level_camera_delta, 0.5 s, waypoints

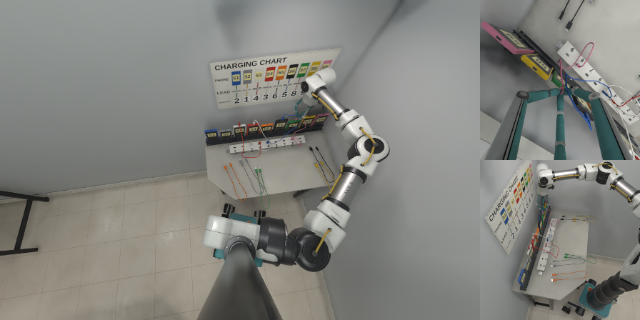R 345 892 621, -6 100 4, -92 -4 -38, 0, tips 0 -6 200, 4 4 201, -4 3 201. Base. Camera 1077, 0 93 36, 100 0 0

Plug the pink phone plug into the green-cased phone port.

R494500501500500500517t500517493i481488491m520488490 B500500500
